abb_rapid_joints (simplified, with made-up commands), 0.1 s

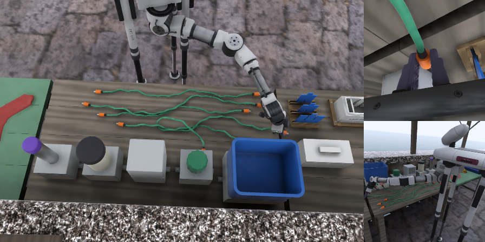R joints -62 87 103 52 -71 -59 -55, 845 489 844, 28 42 -86, -82 57 1, 18. Torso joints 651. Base. Camera 1189 -168 2139, -38 12 -92, 26 97 2
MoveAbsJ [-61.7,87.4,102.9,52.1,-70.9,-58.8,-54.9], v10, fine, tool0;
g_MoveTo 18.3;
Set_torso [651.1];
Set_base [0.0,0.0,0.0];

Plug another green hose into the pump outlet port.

MoveAbsJ [-64.7,90.3,101.1,59.7,-71.0,-61.6,-55.3], v400, fine, tool0;
g_MoveTo 0.3;
Set_base [-0.1,0.0,0.0];
